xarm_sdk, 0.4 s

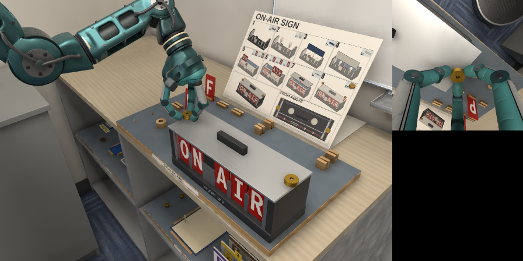R 531 36 153, -1 0 -100, -42 91 1, 25, tips 0 -21 152, 18 10 152, -18 10 152. Base. Camera 345 -598 555, 25 78 -57, 94 -35 -6
arm.set_servo_cartesian([531.3, 36.2, 152.5, 179.7, -0.3, -155.1])
arm.set_gripper_position(143)
arm.move_thumb(0.0, -20.6, 151.8)
arm.move_index(17.9, 10.4, 151.6)
arm.move_middle(-18.0, 10.4, 151.8)
base.move(0.0, 0.0, 0.0)

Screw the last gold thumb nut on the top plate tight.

arm.set_servo_cartesian([530.8, 34.7, 151.8, 179.9, -0.1, -104.9])
arm.move_thumb(0.0, -19.9, 151.7)
arm.move_index(17.7, 10.6, 151.5)
arm.move_middle(-18.5, 10.5, 151.8)
base.move(-0.2, 0.0, 0.0)
